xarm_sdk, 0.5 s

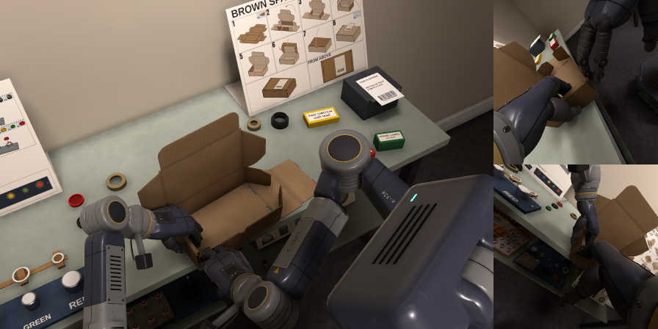R 390 98 845, 25 2 -97, 97 6 25, 96, tips 15 -12 123, 21 102 125, 5 105 126, -12 107 121, -28 104 102. L 515 118 827, 0 -7 -100, 1 100 -7, 5, tips 13 -44 124, 21 -65 125, 4 -64 124, -13 -62 121, -28 -64 109. Base. Camera -47 258 1758, 57 -31 -76, -50 -87 -2
right.set_servo_cartesian([389.9, 98.2, 845.1, 165.5, 0.0, 93.6])
right.set_gripper_position(850)
right.move_thumb(15.4, -11.9, 123.0)
right.move_index(21.3, 102.1, 125.4)
right.move_middle(4.6, 105.1, 125.6)
right.move_ring(-12.0, 106.6, 121.1)
right.move_little(-28.3, 104.1, 102.4)
left.set_servo_cartesian([514.9, 117.7, 827.1, -176.0, 0.3, 179.5])
left.set_gripper_position(48)
left.move_thumb(13.3, -43.8, 123.8)
left.move_index(21.2, -65.0, 124.6)
left.move_middle(4.3, -63.5, 124.0)
left.move_ring(-13.2, -61.7, 121.4)
left.move_little(-27.7, -64.4, 109.0)
base.move(0.0, 0.0, 0.0)

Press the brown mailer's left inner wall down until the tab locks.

right.set_servo_cartesian([393.6, 97.9, 843.4, 166.3, 0.0, 93.7])
right.move_thumb(15.2, -12.7, 122.7)
right.move_index(21.7, 106.6, 123.8)
right.move_middle(4.3, 112.0, 123.7)
right.move_little(-28.4, 104.4, 102.5)
left.set_servo_cartesian([513.0, 116.7, 827.1, -175.9, 0.1, 179.2])
left.set_gripper_position(3)
left.move_thumb(18.7, -53.9, 120.7)
left.move_index(21.2, -59.8, 123.2)
left.move_middle(4.4, -61.6, 123.3)
left.move_ring(-13.1, -60.7, 121.2)
left.move_little(-27.8, -64.4, 109.0)
